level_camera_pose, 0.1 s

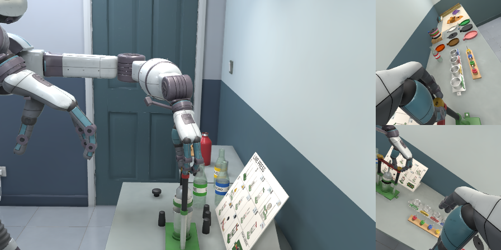R -271 257 761, 0 100 0, 100 0 6, 119, tips 21 -14 152, 30 130 154, 6 130 155. L 8 407 1081, 1 100 1, -45 0 89, 20, tips 22 -37 153, 29 -77 154, 5 -78 154. Base. Camera 702, 1 25 97, 100 -4 0
R432564440500600500600500506119t500500500i500500500m500500500 L502602520501600501455500589020t500500500i500500500m500500500 B500500500

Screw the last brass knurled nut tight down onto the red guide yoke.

L502602520500600500484500599005t500487496i500506498m500504499
